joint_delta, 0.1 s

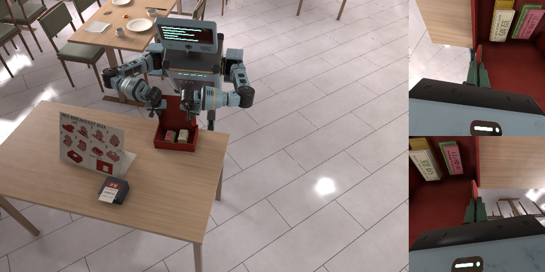R joints 130 38 -91 110 116 -101 -116, 406 -164 193, -30 -6 -95, 17 -99 1, 2. L joints 127 19 -88 100 115 -99 -108, 403 44 192, -30 6 -95, -20 -98 0, 2. Torso joints 373. Base. Camera 1593 287 1410, -65 -10 -76, -14 99 0

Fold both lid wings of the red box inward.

R509540490512513536627498 L504547494532509549634498 B500500500
